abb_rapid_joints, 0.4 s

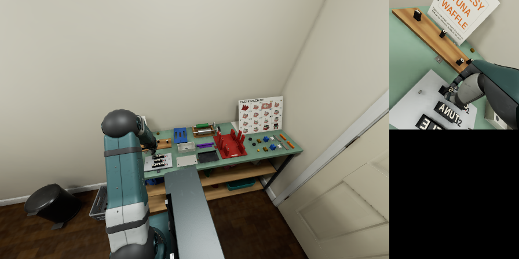R joints 93 41 108 4 1, 47 -542 45, 2 17 -98, -7 -98 -17, 5, tips 15 32 124, 16 60 125, 7 44 70. Torso joints 637. Base. Head -105 41. Camera -82 92 797, -20 -73 -66, -97 26 0
MoveAbsJ [93.1,40.8,108.0,4.2,0.9], vmax, fine, tool0;
g_MoveTo 5.0;
Set_thumb [15.2,31.7,124.2];
Set_index [15.6,59.6,125.4];
Set_middle [6.5,43.9,70.3];
Set_torso [637.5];
Set_base [0.0,0.0,0.0];
Set_head [-105.1,41.3];

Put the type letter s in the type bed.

MoveAbsJ [93.1,41.4,107.5,4.1,0.9], vmax, fine, tool0;
g_MoveTo 0.0;
Set_thumb [15.9,34.7,123.4];
Set_index [15.7,56.0,124.4];
Set_middle [6.4,43.6,70.6];
